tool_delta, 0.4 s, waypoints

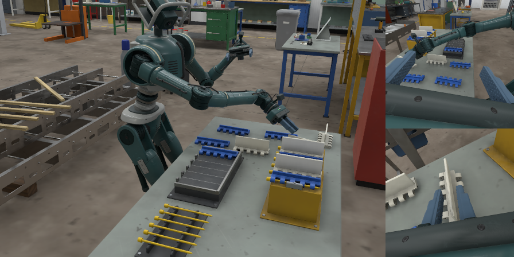R 451 614 1526, 67 53 -52, -61 1 -79, 23. L 248 390 1982, -16 11 -98, -96 22 18, 110. Base. Camera 709, 1 37 93, 100 -2 0

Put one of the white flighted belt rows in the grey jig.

R498497520500501500500 L500500500 B500500500
